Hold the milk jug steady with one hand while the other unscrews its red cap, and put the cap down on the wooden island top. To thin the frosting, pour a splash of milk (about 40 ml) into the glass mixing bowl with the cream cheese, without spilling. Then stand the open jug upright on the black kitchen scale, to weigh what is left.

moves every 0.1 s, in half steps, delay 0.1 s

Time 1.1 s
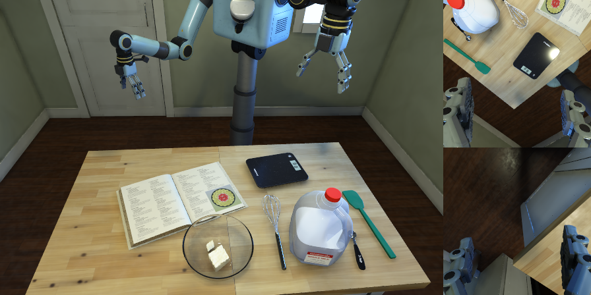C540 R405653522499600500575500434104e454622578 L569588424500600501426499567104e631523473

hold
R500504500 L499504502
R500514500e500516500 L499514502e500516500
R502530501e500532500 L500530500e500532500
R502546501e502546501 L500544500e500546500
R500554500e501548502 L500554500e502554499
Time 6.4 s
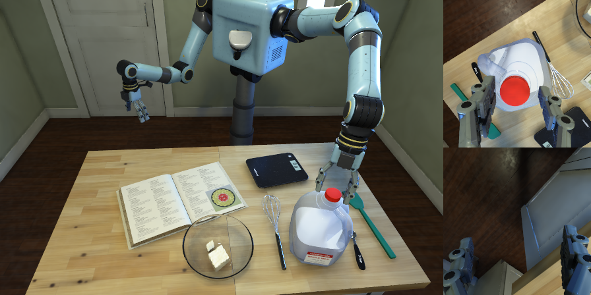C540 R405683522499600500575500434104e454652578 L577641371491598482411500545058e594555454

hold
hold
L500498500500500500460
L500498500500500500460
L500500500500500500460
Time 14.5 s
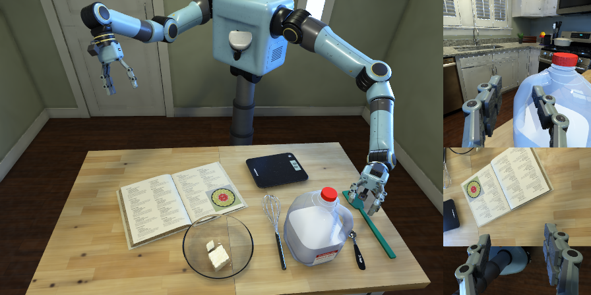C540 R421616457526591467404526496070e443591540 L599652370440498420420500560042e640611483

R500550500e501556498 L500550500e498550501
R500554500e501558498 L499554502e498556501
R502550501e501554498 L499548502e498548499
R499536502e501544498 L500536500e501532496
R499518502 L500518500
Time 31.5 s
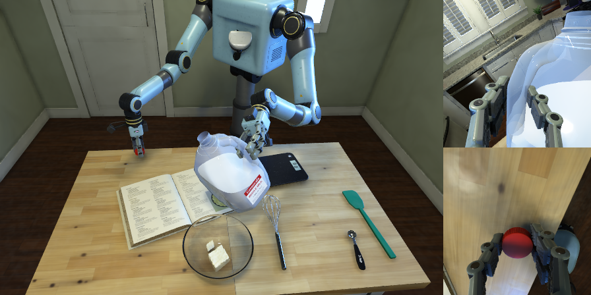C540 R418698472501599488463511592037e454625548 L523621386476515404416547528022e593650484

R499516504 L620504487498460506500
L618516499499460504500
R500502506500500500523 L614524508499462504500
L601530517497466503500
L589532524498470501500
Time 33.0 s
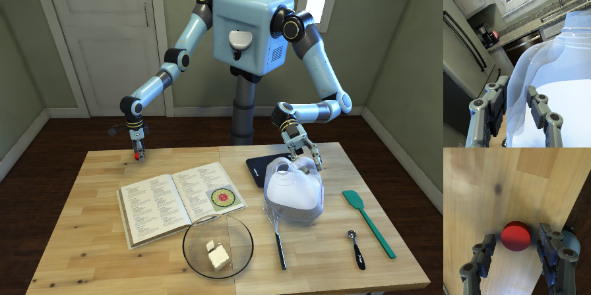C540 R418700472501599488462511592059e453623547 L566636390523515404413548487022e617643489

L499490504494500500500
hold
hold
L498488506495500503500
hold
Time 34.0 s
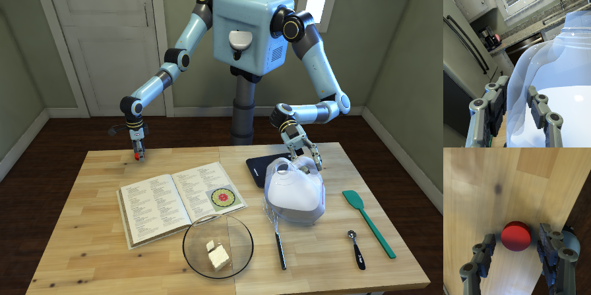C540 R418700472501599488462511592060e454624547 L566636390523513403414549486022e617644490

R500442494496500499500 L479484494503496482500
R500418484490502497500 L471484494506496479500
R501402467483506493500 L465482493507494475500
R503398449476508487500 L460482493505492472500
R503398435471508484500 L458484493503492472500
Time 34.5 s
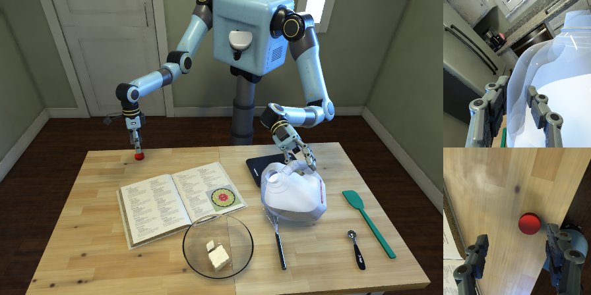C540 R418681465504597478467522592075e455625547 L559634387531513406428568486022e598652490

R505400429467508483500 L458490493503492472500
R507400429465510482500 L460492493504494470500
R509400430463510482500 L462494496504494468500
R510404430462510479500 L464494496504494470500
R510408430462510481500 L466496497503494474500
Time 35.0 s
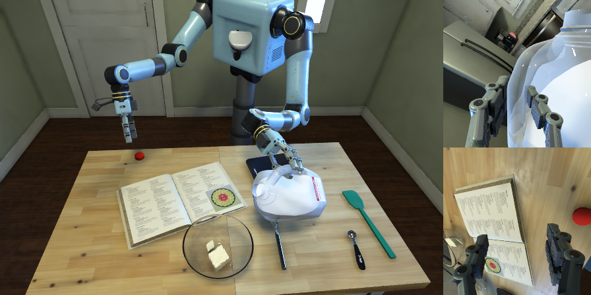C540 R420657446515585450479552583075e451615544 L549635384541509409450585486022e577656491

R509414436463512482500 L469498498503496474500
R509422442467512485500 L473502499503496474500
R509432451473510486500 L477500500503498474500
R510438457476510487500 L478500498502498478500
R507448467480508490500 L480500499502498478500
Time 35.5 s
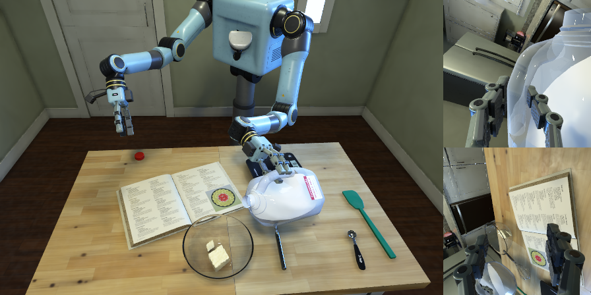C540 R422639432520568429494573568075e449608542 L542637382545504411468594488022e567656492

R504458476483506493500 L480500499502498478500
R504472486489504495500 L484500500503500480500
R503484497 L486496498505500483500
L490496499504500485500
L492496500503500488500
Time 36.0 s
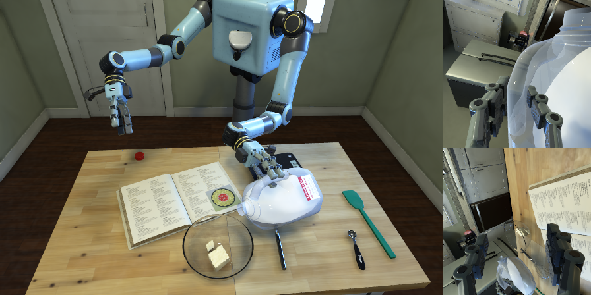C540 R423633427520561423499578562075e449607541 L538640380546501411480598491022e562655492

L496496501501500490500
L498492501501500490500
L499492504
hold
hold
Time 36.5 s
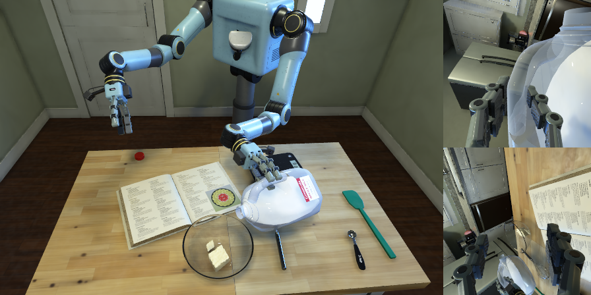C540 R423633427520561423499578562075e449607541 L537641380546501411483598492022e561655492

hold
hold
hold
L500486506
R498496506 L500484508
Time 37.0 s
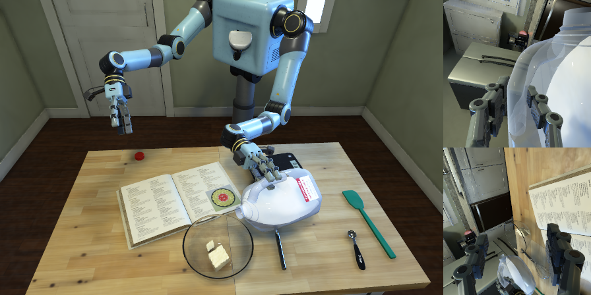C540 R423633427520561423499578562075e449607541 L537641380546501411483598492022e561655492

hold
L500488506500500492500
L501490504501500490500
L501488504501500490500
hold
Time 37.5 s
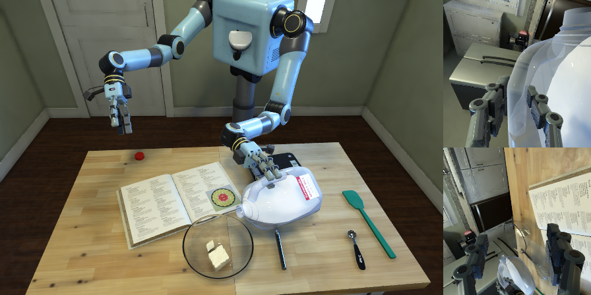C540 R423633427520561423499578562075e449607541 L537640380546501411485599494022e561655492

L501488504498500491500
hold
hold
L499490504500500494500
hold
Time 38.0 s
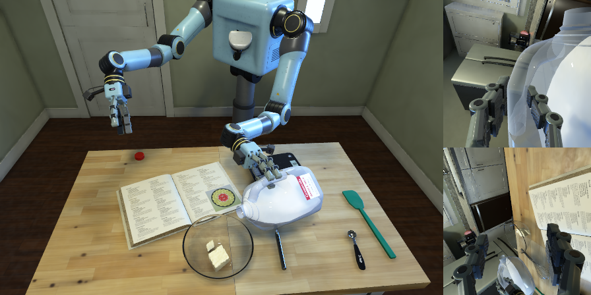C540 R423633427520561423499578562075e449607541 L537640380546500411486599493022e561655492

hold
hold
hold
hold
hold
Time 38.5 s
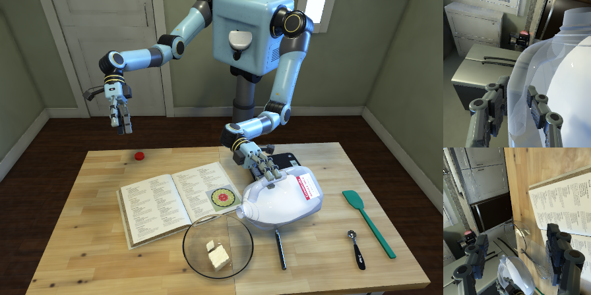C540 R423633427520561423499578562075e449607541 L537640380546500411486599494022e561655492

hold
hold
L499492504500500492500
L497494503501500490500
L494496500504500486500
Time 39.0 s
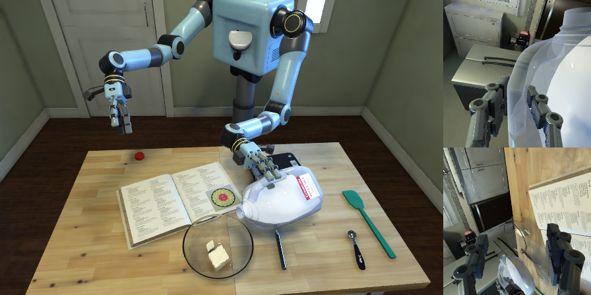C540 R423633427520561423499578562075e449607541 L537641380546500411488599494022e560655492

L492498500504500486500
L492498500504500486500
L491498502504500486500
hold
L497488503501500488500
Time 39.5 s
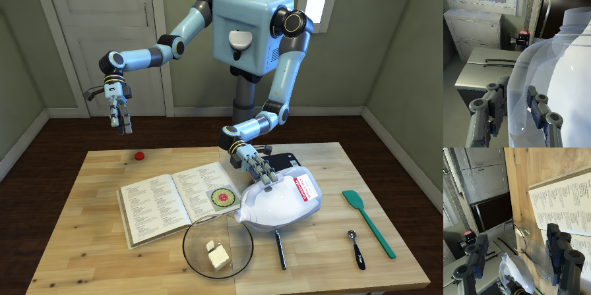C540 R423633427520561423499578562075e449607541 L535643379546501411494600498022e558654491

L499486502
hold
L501488504500500494500
hold
hold
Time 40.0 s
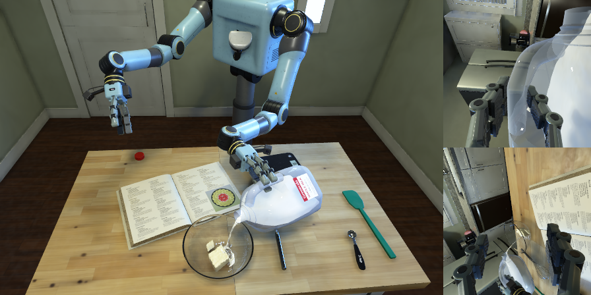C540 R423633427520561423499578562075e449607541 L534642379546501411496600498022e558654491

hold
hold
hold
hold
hold
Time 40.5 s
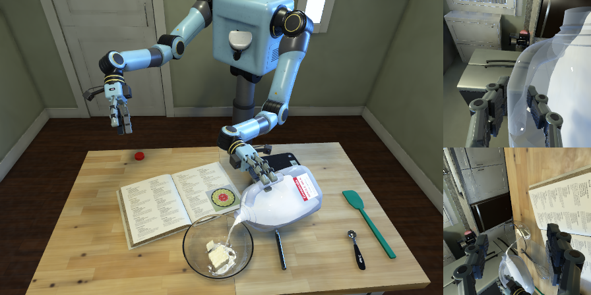C540 R423633427520561423499578562075e449607541 L534642379546500411496600498022e558654491

hold
hold
hold
hold
L499490504500500492500
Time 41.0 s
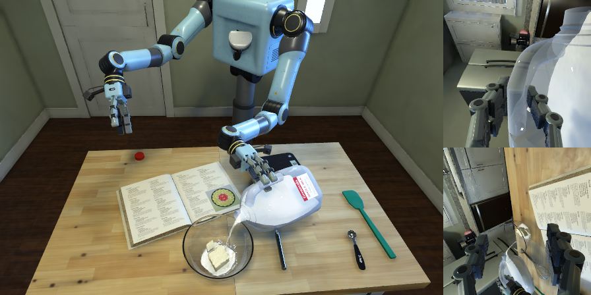C540 R423633427520561423499578562075e449607541 L534642379546500411496600498022e558654491

hold
hold
hold
hold
hold
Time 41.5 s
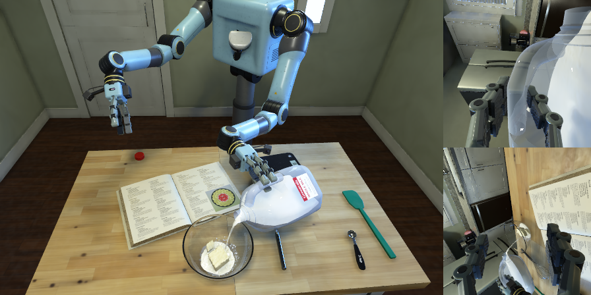C540 R423633427520561423499578562075e449607541 L534642379546500411497600499022e558654491

hold
hold
hold
hold
L506488508496500499500
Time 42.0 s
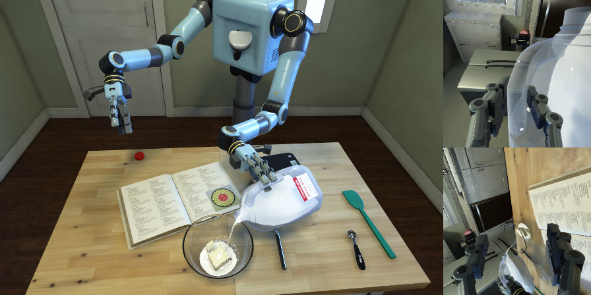C540 R423633427520561423499578562075e449607541 L534642379546500411497600499022e558654491

L510486509493500504500
L513482512492500506500
L512480509493500502500
L510480509496500501500
L508482508496500501500
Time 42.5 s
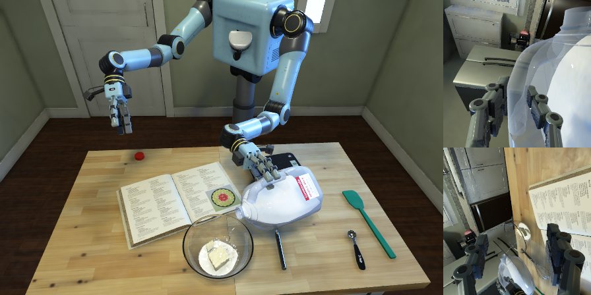C540 R423633427520561423499578562075e449607541 L537640380546500411488599494022e561655492

L504484507
hold
hold
hold
hold
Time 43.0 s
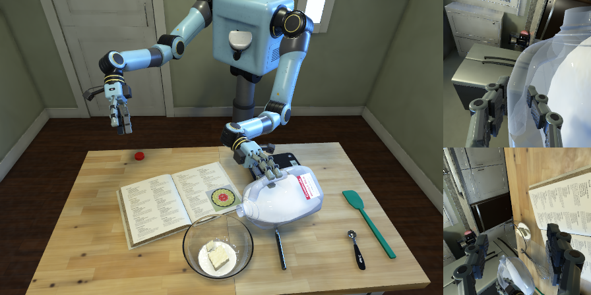C540 R423633427520561423499578562075e449607541 L537640381546500411486599493022e561655492

hold
hold
hold
hold
hold
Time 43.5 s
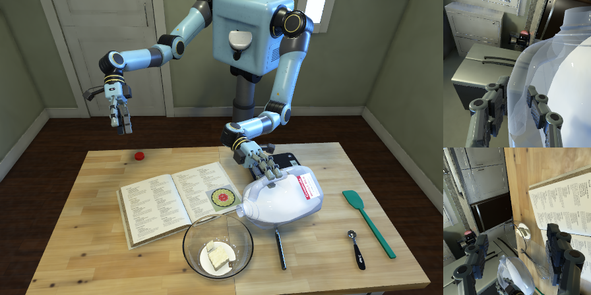C540 R423633427520561423499578562075e449607541 L537640381546500411486599493022e561655492

hold
hold
hold
hold
L508484508495500503500
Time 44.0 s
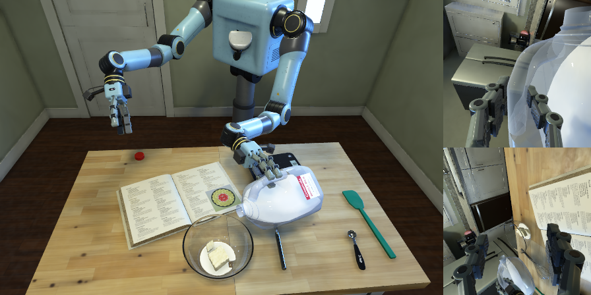C540 R423633427520561423499578562075e449607541 L537640381546500411486599493022e561655492

L518478511491502510500
L529472514491502518500
L535472516490502522500
L539470517491502527500
L541472515492504529500
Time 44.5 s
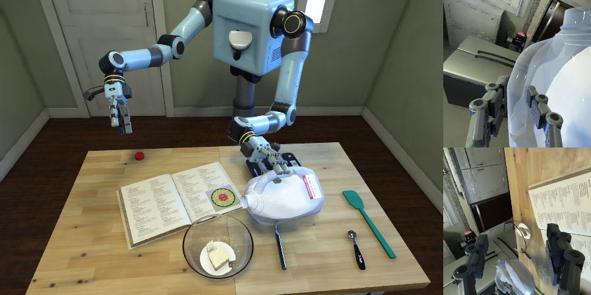C540 R423633427520561423499578562075e449607541 L544636383544505410465593488022e569656492

L543472516492506531500
L545476516490508530500
L545482518490508530500
L545484518490508530500
L543488518489508532500
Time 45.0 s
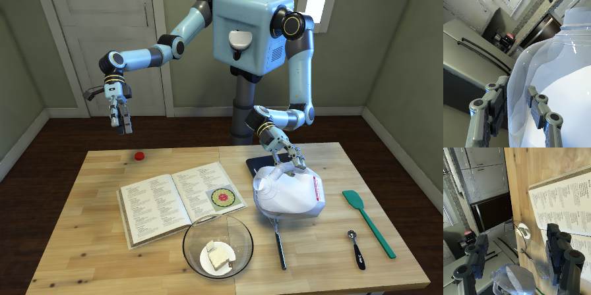C540 R423633427520561423499578562075e449607541 L555634386534513407436576487022e590654491

L541488517487510532500
L530484520487510532500
L515480529487508532500
L495470540485506533500
L480464551482504535500
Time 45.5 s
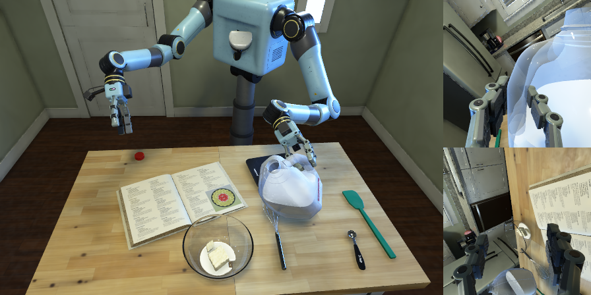C540 R423633427520561423499578562075e449607541 L561632392523512403416552487022e610648491

L473464563482504535500
L473474576482504537500
L481492592481504538500
L491506603482504537500
L506520607485502533500
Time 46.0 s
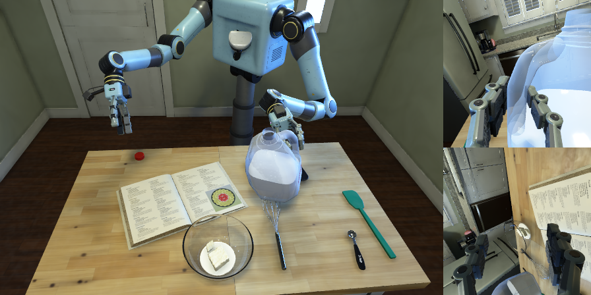C540 R423633427520561423499578562075e449607541 L556629411517505402404524485022e610655505

L521528607488500528500
R499496504 L532534604490500522500
L539536600489500518500
L546536597490502516500
L549538596491504512500
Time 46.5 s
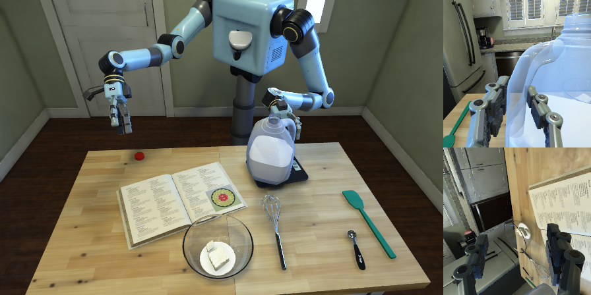C540 R423633428520561423499578562075e449606541 L564639436515500401401508485022e620655535

L549540596494508509500
L548540592494510507500
L539542579497512505500
L528542559498512506500
L515540535
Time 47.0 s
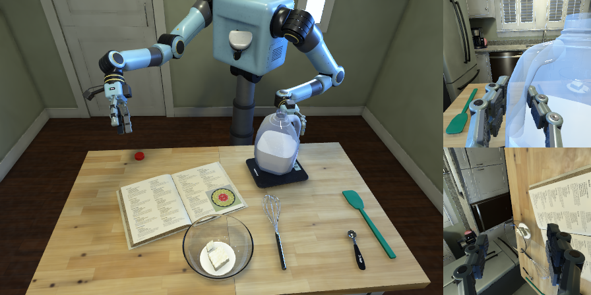C540 R423633428520561423499578562075e449606541 L574651456504498400400506496022e635639559

L508536517500502506500
L502528507
L501524504500500508500
L501520502502498509500
L501518502505500503500
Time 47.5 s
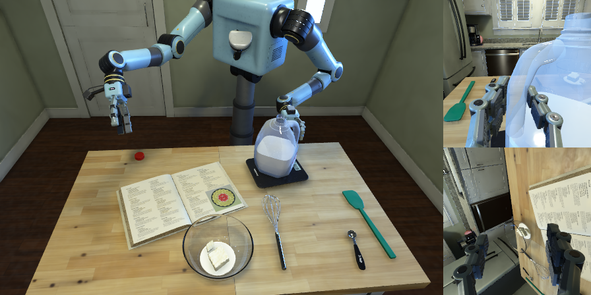C540 R423633428520561423499578562075e449607541 L575658458503497400400503497022e633639563

L502512501
hold
hold
hold
hold
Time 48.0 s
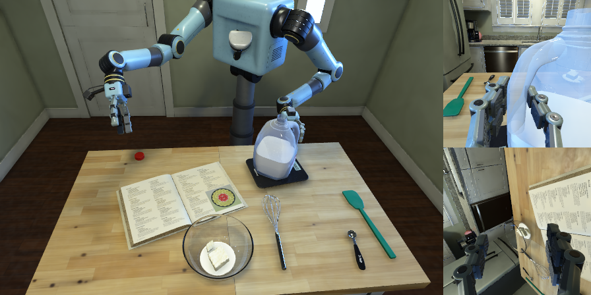C540 R423633428520561423499578562075e449607541 L575660458503499400400502497021e633639563

L500500500
hold
hold
hold
hold
